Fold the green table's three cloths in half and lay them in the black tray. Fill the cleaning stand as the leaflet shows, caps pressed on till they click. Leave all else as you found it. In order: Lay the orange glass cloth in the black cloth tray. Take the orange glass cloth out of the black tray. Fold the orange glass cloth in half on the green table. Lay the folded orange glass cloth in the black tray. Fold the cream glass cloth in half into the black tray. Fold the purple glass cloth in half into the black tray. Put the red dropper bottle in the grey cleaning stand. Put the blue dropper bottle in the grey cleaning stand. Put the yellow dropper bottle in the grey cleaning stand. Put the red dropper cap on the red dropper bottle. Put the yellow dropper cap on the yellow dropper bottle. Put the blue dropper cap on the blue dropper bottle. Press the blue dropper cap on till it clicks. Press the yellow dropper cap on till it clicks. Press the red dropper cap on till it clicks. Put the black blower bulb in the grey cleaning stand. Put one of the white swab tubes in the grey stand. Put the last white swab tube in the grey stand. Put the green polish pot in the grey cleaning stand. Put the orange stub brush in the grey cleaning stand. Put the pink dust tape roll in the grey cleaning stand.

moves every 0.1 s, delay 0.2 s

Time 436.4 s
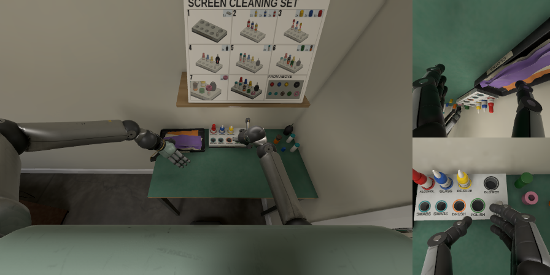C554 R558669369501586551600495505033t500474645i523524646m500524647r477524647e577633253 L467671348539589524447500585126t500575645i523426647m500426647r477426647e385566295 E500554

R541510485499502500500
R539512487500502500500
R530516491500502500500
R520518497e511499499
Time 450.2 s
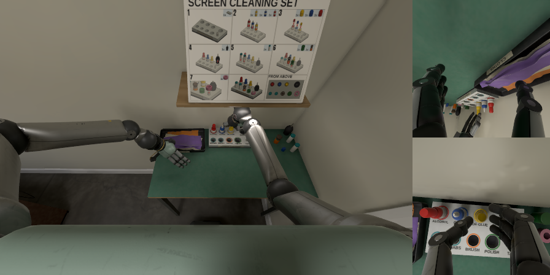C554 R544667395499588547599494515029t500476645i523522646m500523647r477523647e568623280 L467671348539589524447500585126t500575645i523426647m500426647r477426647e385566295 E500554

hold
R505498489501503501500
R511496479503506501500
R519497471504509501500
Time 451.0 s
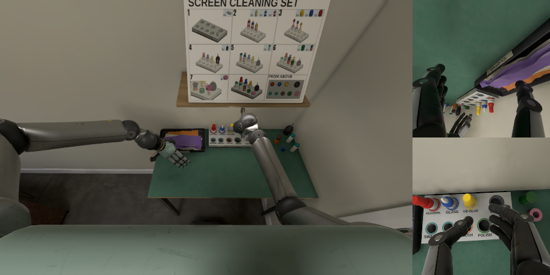C554 R552665383505586551600495499029t500476645i523522646m500523647r477523647e574629268 L467671348539589524447500585126t500575645i523426647m500426647r477426647e385566295 E500554

R537503477500516500500
R539504479499517500500
R540504481499517500500
R541504484499517500500
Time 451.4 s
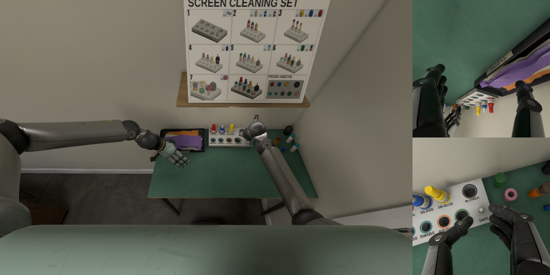C554 R568667372517586548597495474029t500476645i523522646m500523647r477523647e585630259 L467671348539589524447500585126t500575645i523426647m500426647r477426647e385566295 E500554

R540505488499516500500
R541505491500516500500
R541505492500515499500
R544506493499515499500
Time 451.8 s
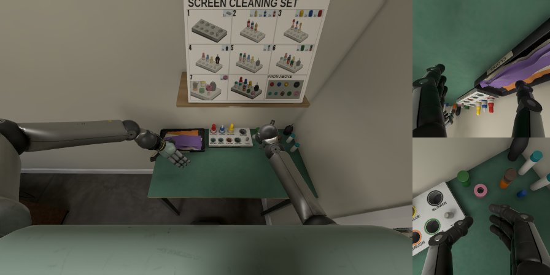C554 R586669366528587541587495451029t500476645i523522646m500523647r477523647e592629255 L467671348539589524447500585126t500575645i523426647m500426647r477426647e385566295 E500554

R544508494499515500500
R542509497500515500500
R538510500500514500500
R532514503500510500500e504496511
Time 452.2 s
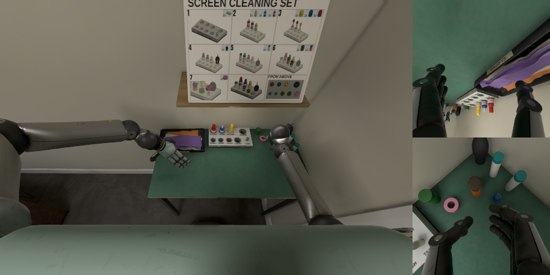C554 R605673363537587533573495432029t500476645i523522646m500523647r477523647e595628254 L467671348539589524447500585126t500575645i523426647m500426647r477426647e385566295 E500554

R525518504500507499500e502497510
R518516504500504499500e498498510
R511511504501502500500e497498508
R505506501
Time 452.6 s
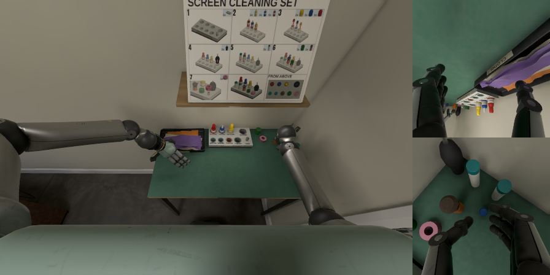C554 R619680365541587527563494422029t500476645i523522646m500523647r477523647e597626258 L467671348539589524447500585126t500575645i523426647m500426647r477426647e385566295 E500554

hold
R500499499500500500500
hold
hold
hold
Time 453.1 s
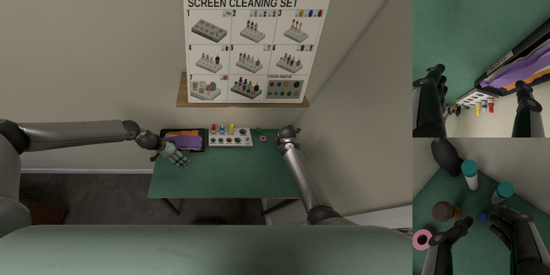C554 R621683366542587527562495422029t500476645i523522646m500523647r477523647e596626259 L467671348539589524447500585126t500575645i523426647m500426647r477426647e385566295 E500554

hold
hold
R499499499
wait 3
R501501499
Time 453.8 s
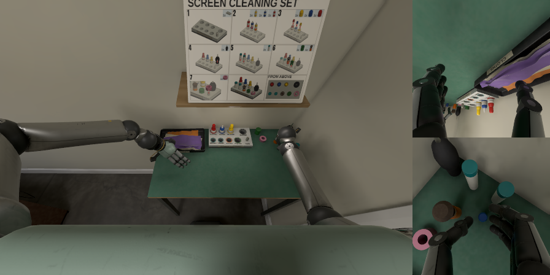C554 R620683366542587527562495422029t500476645i523522646m500523647r477523647e596626260 L467671348539589524447500585126t500575645i523426647m500426647r477426647e385566295 E500554

R502503498
R502505498
R502506498
R501506499
R501506500
